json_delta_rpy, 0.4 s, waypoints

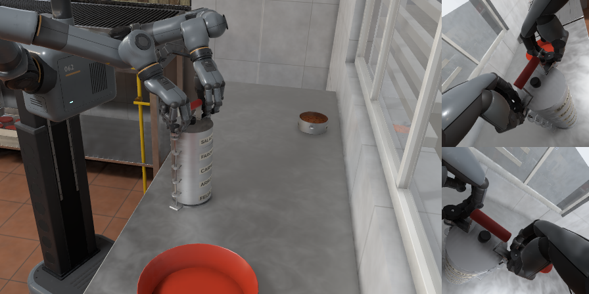R 577 -112 265, -1 0 -100, 100 -3 -1, 19, tips 16 30 123, 25 65 124, 6 65 124, -13 40 59. L 579 35 266, 0 1 -100, -90 44 0, 19, tips 17 -29 123, 25 -64 124, 6 -65 124, -13 -41 60. Base. Camera 1217 -935 764, -45 75 -47, 85 53 3

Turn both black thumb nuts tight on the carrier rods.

{"right": {"position": {"x": 1.9, "y": -0.2, "z": 0.4}, "rotation": {"roll": -0.3, "pitch": -0.2, "yaw": -33.1}, "grip": 0.04, "thumb": {"thumb_x": 2.7, "thumb_y": 15.8, "thumb_z": -4.9}, "index": {"index_x": -0.5, "index_y": -6.3, "index_z": -1.9}, "middle": {"middle_x": 0.0, "middle_y": -7.3, "middle_z": -2.9}, "ring": {"ring_x": -0.1, "ring_y": 1.5, "ring_z": -1.8}}, "left": {"position": {"x": 0.9, "y": -0.5, "z": -0.2}, "rotation": {"roll": -0.4, "pitch": -0.1, "yaw": -12.9}, "grip": 0.04, "thumb": {"thumb_x": 0.1, "thumb_y": -8.1, "thumb_z": -2.3}, "index": {"index_x": 0.0, "index_y": 5.3, "index_z": -1.5}, "middle": {"middle_x": 0.0, "middle_y": 4.5, "middle_z": -1.3}, "ring": {"ring_x": 0.0, "ring_y": -1.0, "ring_z": -2.4}}}
